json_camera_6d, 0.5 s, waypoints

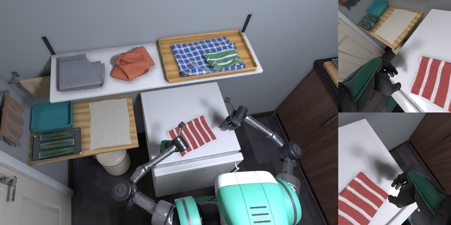R 318 77 1382, -53 54 65, 67 -20 71, 25, tips 15 27 125, 21 67 126, 4 67 126, -13 67 121, -27 69 109. L 13 197 1294, 29 37 88, 94 6 -33, 25, tips 15 -27 124, 21 -67 126, 4 -67 126, -13 -67 122, -28 -69 109. Base. Camera 1360, 4 -47 -88
{"right": {"position": [0.318, 0.077, 1.382], "rotation": [-0.516, -0.819, 0.253, 0.671, -0.203, 0.713], "gripper": 0.025, "thumb": [0.015, 0.027, 0.125], "index": [0.021, 0.067, 0.126], "middle": [0.004, 0.067, 0.126], "ring": [-0.013, 0.067, 0.121], "little": [-0.027, 0.069, 0.109]}, "left": {"position": [0.013, 0.197, 1.294], "rotation": [0.174, -0.926, 0.336, 0.942, 0.058, -0.330], "gripper": 0.025, "thumb": [0.015, -0.027, 0.124], "index": [0.021, -0.067, 0.126], "middle": [0.004, -0.067, 0.126], "ring": [-0.013, -0.067, 0.122], "little": [-0.028, -0.069, 0.109]}, "base": [0.000, 0.000, 0.000]}

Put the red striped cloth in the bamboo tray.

{"right": {"position": [0.314, 0.075, 1.379], "rotation": [-0.554, -0.800, 0.231, 0.727, -0.330, 0.602], "gripper": 0.025, "thumb": [0.015, 0.026, 0.125], "index": [0.021, 0.067, 0.126], "middle": [0.004, 0.066, 0.126], "ring": [-0.013, 0.066, 0.122], "little": [-0.027, 0.069, 0.109]}, "left": {"position": [0.010, 0.181, 1.297], "rotation": [0.444, -0.830, 0.338, 0.885, 0.345, -0.314], "gripper": 0.026, "thumb": [0.015, -0.027, 0.125], "index": [0.021, -0.067, 0.126], "middle": [0.004, -0.066, 0.126], "ring": [-0.013, -0.067, 0.122], "little": [-0.028, -0.069, 0.109]}, "base": [0.000, 0.000, 0.000]}
